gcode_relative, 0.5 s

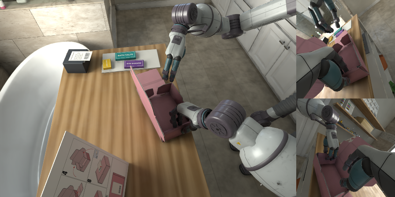R 734 -117 158, 18 28 -94, 47 82 34, 27, tips 22 35 153, 30 82 154, 6 82 155. L 729 84 62, 20 7 -98, -40 92 -2, 15, tips 20 -42 153, 30 -75 152, 6 -79 154. Base. Camera 897 404 723, -7 -59 -81, -99 14 -2

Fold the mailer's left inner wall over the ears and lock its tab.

T1 G91 G1 X6.4 Y55.9 Z-35.0 A-11.5 B3.3 C-9.0 S26.6
T2 G91 G1 X0.0 Y0.0 Z0.0 A0.0 B0.0 C0.0 S0.0
T2 M100 (thumb) -1.2 1.0 0.0
